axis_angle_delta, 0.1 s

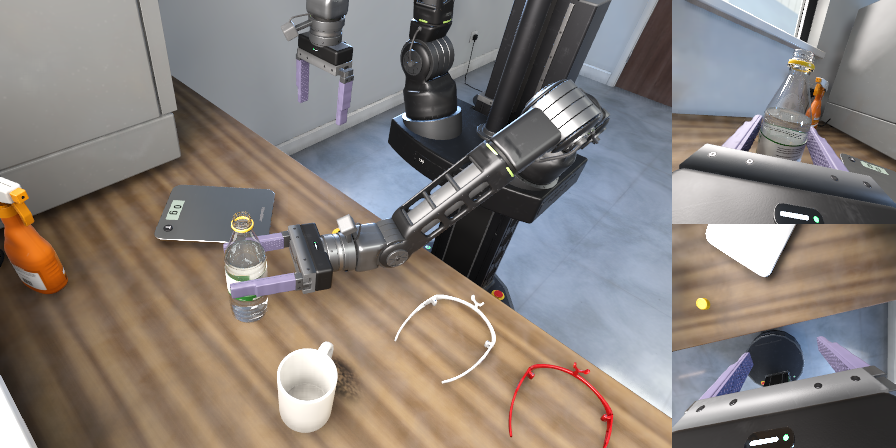R 434 -199 1067, 0 0 -100, 0 -100 0, 110. L 818 15 1007, 88 -47 0, -47 -88 0, 74. Camera 1074 443 1557, -55 -49 -67, -71 70 7

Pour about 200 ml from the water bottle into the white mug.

right rotation: -0.15 -0.99 0.04 0.1
left position: 0.0 0.0 0.0; gripper: 6.8
